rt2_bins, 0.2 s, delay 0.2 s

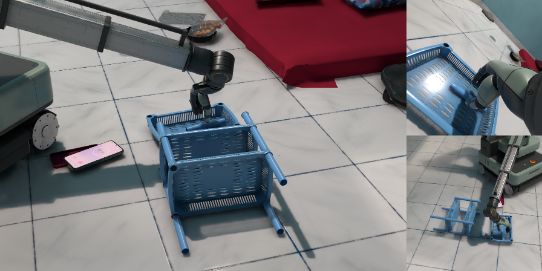R 533 -579 54, 5 -3 -100, 52 85 0, 41, tips 15 19 124, 21 74 125, 4 75 125, -12 76 122. Camera -938 -1420 989, 75 42 -51, 49 -87 -1

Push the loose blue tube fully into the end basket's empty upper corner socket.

0 128 128 122 128 128 128 145 128 128 128 128 128 128 128 128 128 128 128 128
